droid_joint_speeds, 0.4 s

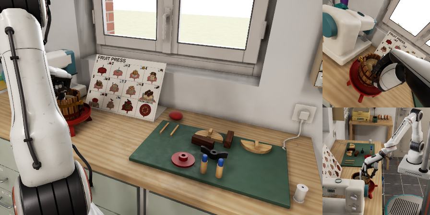R joints -75 15 105 -61 39 75, 310 613 160, 4 16 -99, 87 48 12, 11, tips 21 48 177, 34 79 179, 9 82 178, -14 61 80, -31 60 72. Torso joints 529. Base. Camera -47 -375 582, 65 63 -42, 71 -71 3

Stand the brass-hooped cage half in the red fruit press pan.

[0.04, -0.16, -0.01, 0.17, 0.10, -0.29, 0.79, 0.000, -0.021, 0.001, 0.000, 0.027, 0.000, 0.000, 0.019, 0.000, 0.003, -0.007, 0.019, 0.000, -0.007, 0.016, 0.000, 0.000, 0.000, 0.000]
